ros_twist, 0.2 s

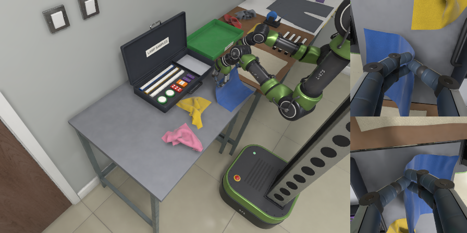R 490 -118 926, -4 0 -100, -100 -1 4, 0, tips 0 -6 145, 12 3 146, -12 4 147. L 487 93 919, -4 0 -100, 100 1 -4, 0, tips 0 7 145, 12 -3 147, -12 -4 147. Base. Camera 115 1000 1761, 37 -52 -77, -77 -63 5

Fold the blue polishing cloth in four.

right_twist: {linear: {x: 0.066, y: 0.000, z: -0.037}, angular: {x: 0.00, y: 0.00, z: 0.00}}
right_gripper: {position: 0.000}
right_thumb: {thumb_x: 0.000, thumb_y: 0.000, thumb_z: 0.000}
right_index: {index_x: 0.000, index_y: 0.000, index_z: 0.000}
right_middle: {middle_x: 0.000, middle_y: 0.000, middle_z: 0.000}
left_twist: {linear: {x: 0.065, y: 0.005, z: -0.038}, angular: {x: 0.00, y: 0.00, z: 0.00}}
left_gripper: {position: 0.000}
left_thumb: {thumb_x: 0.000, thumb_y: 0.000, thumb_z: 0.000}
left_index: {index_x: 0.000, index_y: 0.000, index_z: 0.000}
left_middle: {middle_x: 0.000, middle_y: 0.000, middle_z: 0.000}
cmd_vel: {linear: {x: 0.000, y: 0.000}, angular: {z: 0.00}}
